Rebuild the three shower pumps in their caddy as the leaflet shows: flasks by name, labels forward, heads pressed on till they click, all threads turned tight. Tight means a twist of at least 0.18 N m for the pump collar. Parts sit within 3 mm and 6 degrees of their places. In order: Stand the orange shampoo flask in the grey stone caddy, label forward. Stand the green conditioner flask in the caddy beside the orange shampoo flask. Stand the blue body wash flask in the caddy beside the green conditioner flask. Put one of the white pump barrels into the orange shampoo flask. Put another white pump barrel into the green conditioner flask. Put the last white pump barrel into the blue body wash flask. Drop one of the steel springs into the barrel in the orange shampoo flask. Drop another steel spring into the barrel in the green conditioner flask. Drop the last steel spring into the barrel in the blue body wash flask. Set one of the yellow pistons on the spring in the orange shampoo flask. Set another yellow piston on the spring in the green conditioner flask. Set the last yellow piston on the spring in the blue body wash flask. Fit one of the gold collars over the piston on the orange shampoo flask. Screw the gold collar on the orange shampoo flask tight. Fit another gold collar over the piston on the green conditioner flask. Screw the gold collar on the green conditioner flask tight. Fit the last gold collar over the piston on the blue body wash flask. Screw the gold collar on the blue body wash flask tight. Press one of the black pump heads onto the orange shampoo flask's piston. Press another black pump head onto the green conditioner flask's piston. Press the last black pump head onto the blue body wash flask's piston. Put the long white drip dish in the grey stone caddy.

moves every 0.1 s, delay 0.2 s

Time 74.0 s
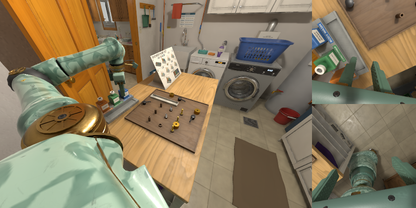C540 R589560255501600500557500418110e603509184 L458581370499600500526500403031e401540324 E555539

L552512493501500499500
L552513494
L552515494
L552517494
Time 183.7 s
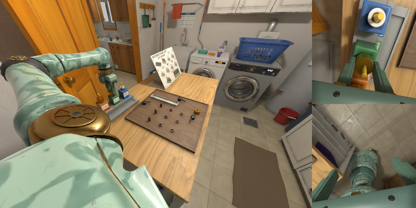C540 R589560255501600500557500418110e603509184 L430593392500600500575500434035e403532325 E555539

L501502499499559500500
L501503499499559499500
L501503500499558499500e499510499
L501503500499558500500
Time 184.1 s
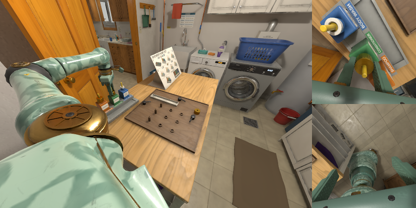C540 R589560255501600500557500418110e603509184 L430593392500600500502500400035e402537324 E555539

L502503500499558500500e500512500
L502503499499558500500
L501503499499558499500
L501503500499558499500e500511500
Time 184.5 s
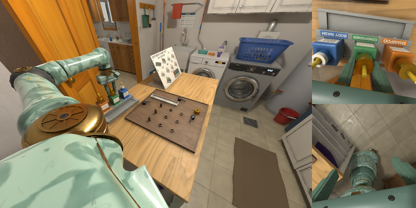C540 R589560255501600500557500418110e603509184 L429593392499600500427500432035e402540325 E555539

L501503500499559499500
L501503500499559499500
L501503499499559499500e500512499
L501503499499558499500
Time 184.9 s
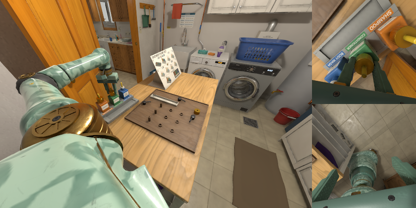C540 R589560255501600501557500418110e604509184 L430594392500600500400500508035e402545325 E555539

L501503499499545499500
L500503499500524499500
hold
hold
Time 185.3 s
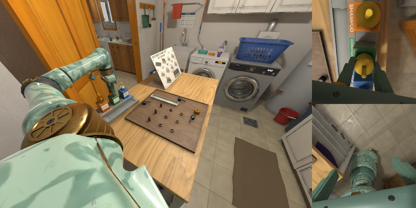C540 R589560255501600500557500418110e603509184 L430594392500600500435500576035e403548325 E555539

L500503499499499500500
hold
hold
L500503499500499499512
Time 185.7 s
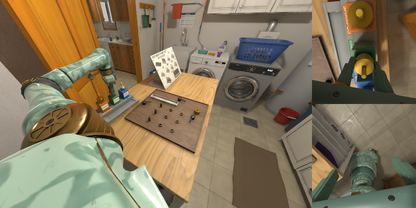C540 R589560255501600500557500418110e603509184 L430594392500600500440500580035e403548325 E555539

hold
hold
L500500500
L500499500500488500500
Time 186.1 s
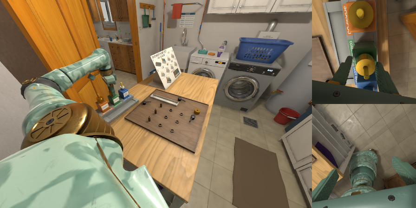C540 R589560255501600500557500418110e603509184 L430594392500600500440500580047e402549325 E555539

L500499500500468500500e500497500
L499499499500452500500
L499499499500446500500
L500499499500446501500e499491499
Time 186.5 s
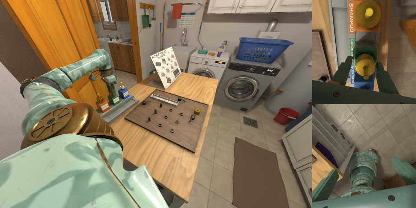C540 R589560255501600500557500418110e603509184 L430594392500600500425500566047e402548325 E555539

L500500500501446501500
L500500500501446500500
L499499500501445500500e500492501
L500499500500446500500
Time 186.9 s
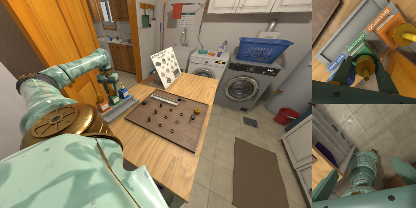C540 R589560255501600500557500418110e603509184 L430594392500600500400500495047e402544325 E555539

L500499500500446500500
L500500499501446500500e500492500
L499499499501446500500
L500499500501446500500
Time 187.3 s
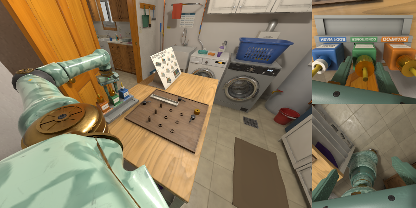C540 R589560255501600500557500418110e604509184 L430595392500600500432500426047e402540325 E555539

L499499500500446500500e501490500
L500499500500446500500
L500499499500446500500e501493500
L500499499500445500500
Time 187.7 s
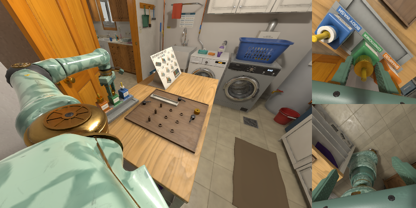C540 R589560255501600500557500418110e603509184 L430594392500600500503500400047e402536324 E555539

L499499500501446500500
L499500500501446500500e501491500
L500499499501446500500
L500499499500446500500
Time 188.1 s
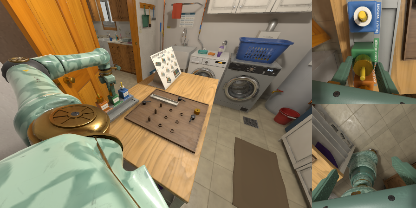C540 R589560255501600500557500418110e603509184 L430594392500600500573500431047e403532324 E555539

L500499500500446500500e503491501
L500500500501446500500
L500499500501446500500
L499499499501446500500
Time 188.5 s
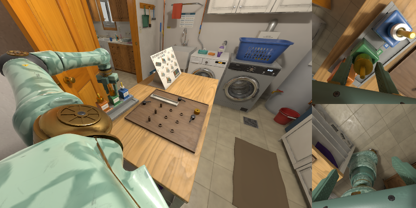C540 R589560255501600500557500418110e603509184 L430594392500600500600500502047e404528325 E555539

L500499500501446500500e504490501
L500499500501446500500
L500499500501446499500
L500499500501457499500
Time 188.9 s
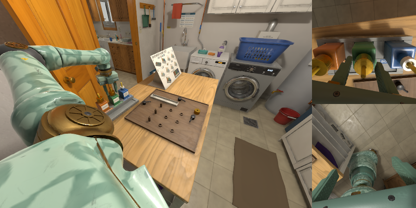C540 R589560255501600500557500418110e603509184 L430594392500600500570500571047e405523325 E555539

L500499499500478500500
hold
hold
L500500500500501500484
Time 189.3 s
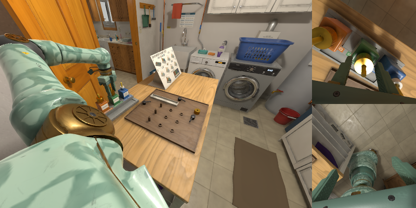C540 R589560255501600500557500418110e603509184 L430594392500600500519500598047e407519325 E555539

hold
hold
L500500500500500500494
L500500500500512500500e496506498
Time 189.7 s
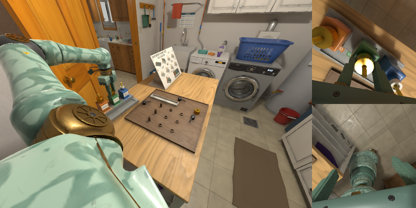C540 R589560255501600500557500418110e603509184 L430594392500600500519500598034e407519325 E555539

L500500500500534500500
L500500499499551500500
L500500499499558499500
L500500499499558500500e494515498
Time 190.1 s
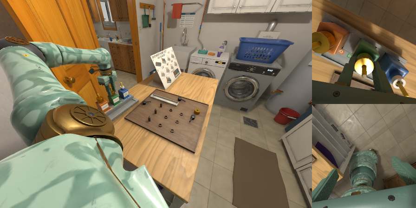C540 R589560255501600500557500418110e603509184 L430594392500600500540500592034e406521325 E555539

L500501500499558500500
L500501500499558500500
L500501500499559499500
L500501500499558500500e497513499
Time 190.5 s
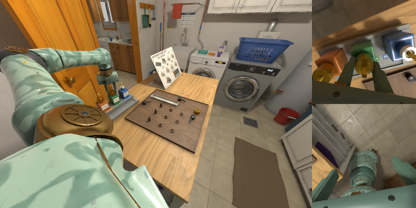C540 R589560255501600500557500418110e603509184 L430594392500600500594500533034e404527325 E555539

L501501499499558500500
L501501499499558500500
L501502499499559500500e498512500
L501502500499559499500
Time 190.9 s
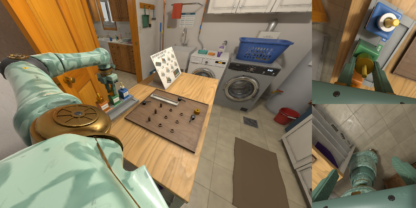C540 R589560255501600500557500418110e603509184 L430594392500600500588500452034e403531324 E555539

L501502500499558499500
L501502500499558499500e499511500
L501502499499559500500
L501502499499560500500
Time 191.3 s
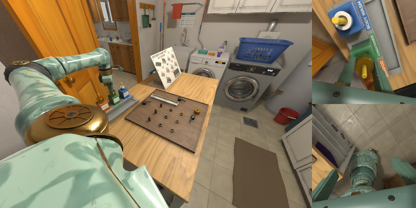C540 R589560255501600500557500418110e603509184 L430594392500600500523500403034e402535325 E555539

L500502499499560500500e499511499
L500501499499560500493
L500501500499560500500
L500501500499559500500e501511502
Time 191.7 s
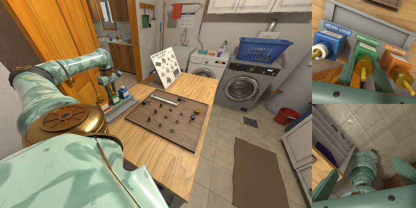C540 R589560255501600500557500418110e603509184 L430594392500600500444500417035e402540325 E555539

L500501500499559500500
L500501500499560499500
L501501500499560499500e501509501
L501501500500548500500
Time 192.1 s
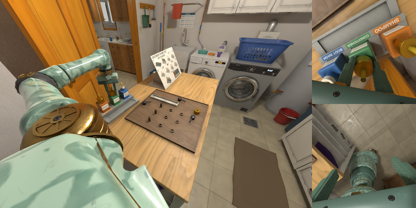C540 R589560255501600500557500418110e604509184 L430595392500600500401500485035e402544325 E555539

L502501500500526500500
hold
hold
hold
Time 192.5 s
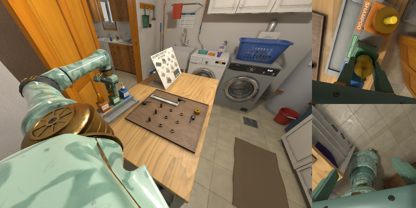C540 R589561255501600500557500418110e604509184 L430595392499600500411499546035e402547325 E555539

L502501500500501499513
hold
hold
hold
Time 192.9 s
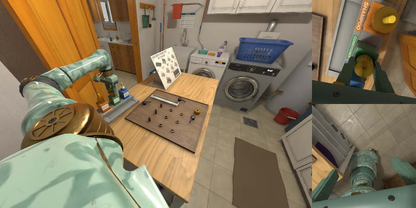C540 R589561255501600500557500418110e604509184 L430595392500600500412500547047e402547325 E555539

L499499499500488500500
L499499499500465500500e500497500
L499499499500448500500
L500499500501442500500
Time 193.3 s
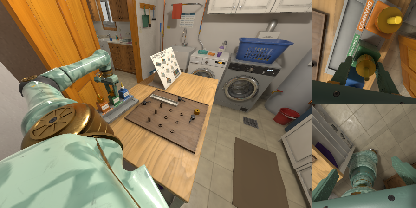C540 R589560255501600500557500418110e604509184 L430595392500600500407500537047e402547325 E555539

L500499500501442500500e499490499
L499499499501442500500
L499499500500442500500
L500500500500442500500e501490501
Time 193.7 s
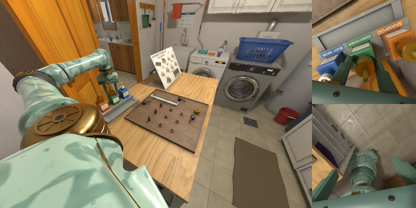C540 R589560255501600500557500418110e603509184 L430594392500600500410500457047e402543324 E555539

L500500500500442500500
L500499499501441500500e500493500
L499499499501441501500
L499499500501442500500
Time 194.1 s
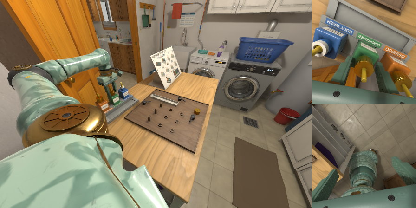C540 R589560255501600500557500418110e603509184 L430594392500600500471500404047e402538324 E555539

L500492500500454500500e501492500
L500478500500477500500
L503465499500493500500
L508457498500497500500
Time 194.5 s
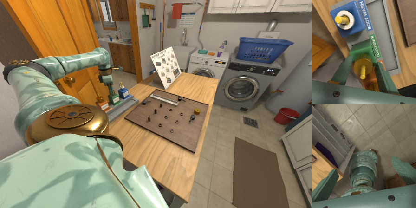C540 R589560255501600500557500418110e603509184 L430592392500600500541500409047e402535324 E555539

L520460497500495500500
L534470496500491500500
L546484495500487500506e513497514
L554496493500485500500e516502518
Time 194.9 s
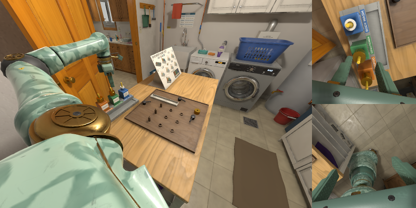C540 R589560255501600500557500418110e603509184 L435576391500600500548500412047e403531325 E555539

L557504492500484500500e518506520
L558508492500483499500
L558510492500483499500
L558510492500483499500
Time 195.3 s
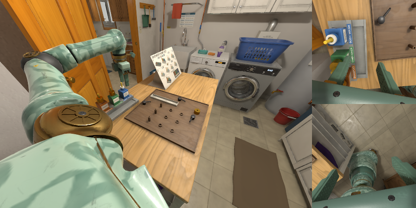C540 R589560255501600500557500418110e603509184 L457575388499600500566500425053e410531332 E555539

L558510492501483499500
L558510492501483500500
L558510492500483500500
L558509493500483499500
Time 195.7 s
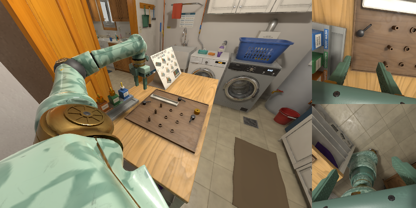C540 R589560255501600500557500418110e603509184 L481580384500600500582500443053e421538342 E555539

L558509492501483499500
L557509492501483499500
L557510491500483500500
L557510492500483499500
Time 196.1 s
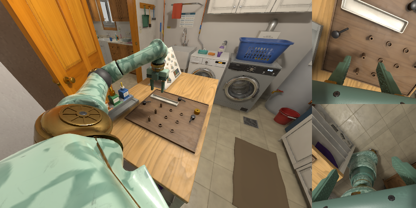C540 R589560255501600500557500418110e603509184 L505584381500600500593500464053e440550351 E555539

L557511492501483499500
L556512492501484499500
L556513492501484500500
L556515492501484500500
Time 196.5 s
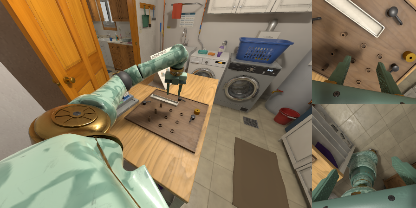C540 R589560255501600500557500418110e603509184 L529588378500600500599500487053e461554354 E555539

L554519493501484499500
L552522493500484499500
L547528494500485499500
L541534495501488499500
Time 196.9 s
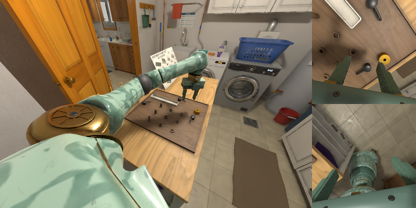C540 R589560255501600500557500418110e603509184 L552595374499600500600501510053e484556351 E555539

L529533497501491499500
L515527499
L504517501501498499500
L499508501
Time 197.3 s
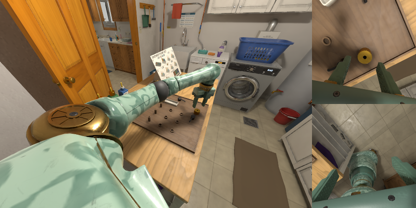C540 R589560255501600500557500418110e603509184 L568608372499600499597501525053e501559343 E555539

hold
L499500500
hold
L498503500
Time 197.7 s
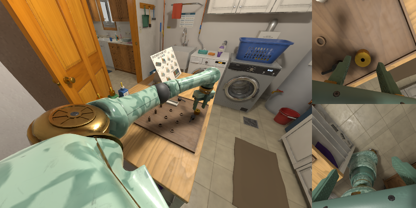C540 R589560255501600500557500418110e603509184 L568611372500600500597500526053e503561341 E555539

L497508500
L496514500
L498520500
L499518500
hold
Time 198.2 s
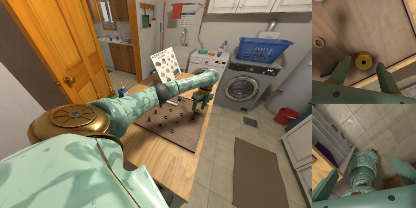C540 R589560255501600500557500418110e603509184 L567614372500600500597500526053e502563341 E555539

hold
L500499500
L500499500500500500480
hold
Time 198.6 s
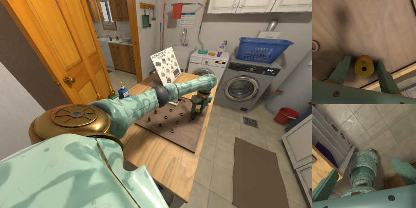C540 R589560255501600500557500418110e603509184 L567619372500600500597500526053e502565341 E555539

hold
hold
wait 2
L498487500500500500497
L495473501500499500500
